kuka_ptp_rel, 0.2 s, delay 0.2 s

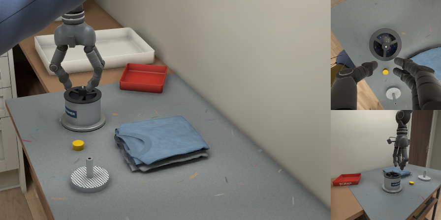R joints 132 35 -118 125 -71 24 -135, 618 -162 152, 3 -5 -100, 64 -77 5, 41, tips 0 -32 177, 15 31 178, -15 31 178. Torso joints 514. Camera -198 -1181 776, 67 57 -48, 67 -74 5

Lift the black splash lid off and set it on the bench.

PTP_REL {A1 -0.56, A2 -1.11, A3 -0.04, A4 -1.33, A5 0.22, A6 0.04, A7 0.30}
GRIP(40.4)
SET_torso({t1 2.2})
